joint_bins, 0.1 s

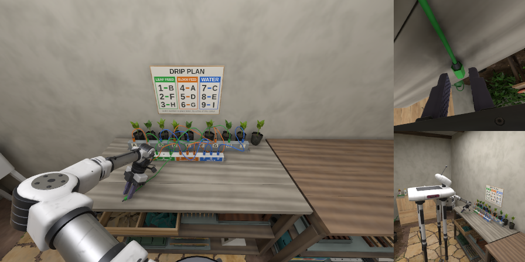R joints -67 101 118 91 -90 -101 17, 608 333 827, -52 39 -76, -61 -79 1, 27. Torso joints 625. Base. Head 0 34. Camera 258 0 1435, 83 0 -57, 0 -100 0

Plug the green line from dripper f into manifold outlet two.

128 127 128 128 129 128 128 62 128 128 128 128 128 128
